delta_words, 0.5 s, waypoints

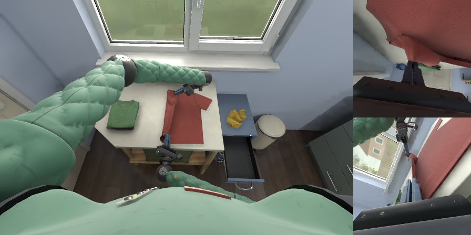R -53 814 380, 5 2 100, 63 77 -5, 3. L 2 767 681, -78 62 3, -3 1 -100, 4. Base. Head 0 57. Camera 1638, 0 85 53, 100 0 0

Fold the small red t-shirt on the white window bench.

R right 3 down 5 near 1 tipleft 4 close 2 L right 9 down 10 tipleft 1 close 3 B500500500 E500500
